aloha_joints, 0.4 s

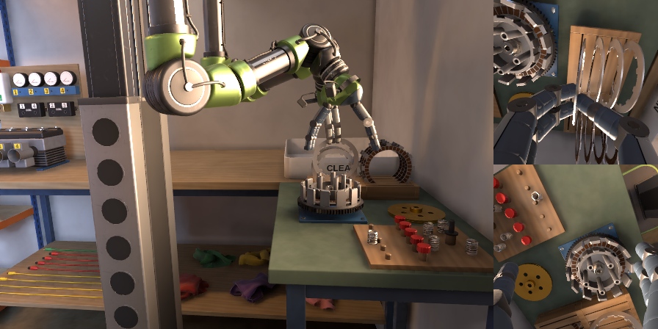R joints -40 -6 116 -38 -91 -130, 404 -52 1043, 0 -11 -99, -94 34 -4, 126, tips 0 -75 146, 12 74 147, -12 74 147. L joints -22 -8 117 -41 -112 -79, 409 164 1026, 14 -4 -99, -1 100 -4, 0, tips 0 7 144, 12 -6 146, -12 -6 146. Torso joints 811. Base. Camera 296 -873 1167, -13 97 -20, 99 12 -3
[-0.381, -0.147, 2.046, -0.711, -1.957, -1.386, 0.00, 0.000, 0.007, 0.144, 0.012, -0.006, 0.146, -0.012, -0.006, 0.146, -0.703, -0.098, 2.033, -0.667, -1.581, -2.262, 1.00, 0.000, -0.075, 0.146, 0.012, 0.074, 0.147, -0.012, 0.074, 0.147, 0.811, 0.000, 0.000, 0.000]

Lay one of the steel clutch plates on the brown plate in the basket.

[-0.291, -0.214, 2.200, -0.534, -1.946, -1.253, 0.00, 0.000, -0.016, 0.130, 0.012, 0.013, 0.136, -0.012, 0.014, 0.136, -0.704, -0.098, 2.034, -0.668, -1.581, -2.262, 1.00, 0.000, -0.075, 0.146, 0.012, 0.074, 0.147, -0.012, 0.074, 0.147, 0.811, 0.000, 0.000, 0.000]
